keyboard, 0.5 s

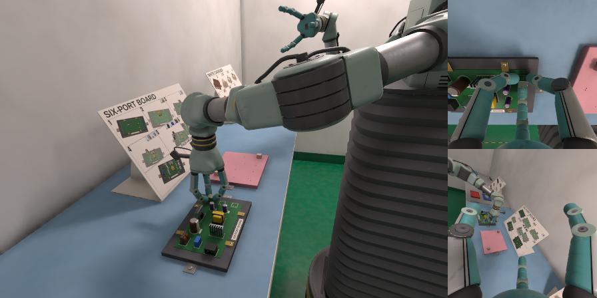R 250 -20 975, -78 7 -62, -62 6 78, 142, tips 0 -82 147, 71 41 147, -71 41 147. L -62 388 539, 0 100 0, -20 0 98, 16, tips 0 17 146, 13 -8 146, -14 -8 146. Base. Camera 420, -2 42 91, 100 6 0

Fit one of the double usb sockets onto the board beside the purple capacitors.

L> a1 f3 x15 thumb 0 2 0 middle -1 -1 0
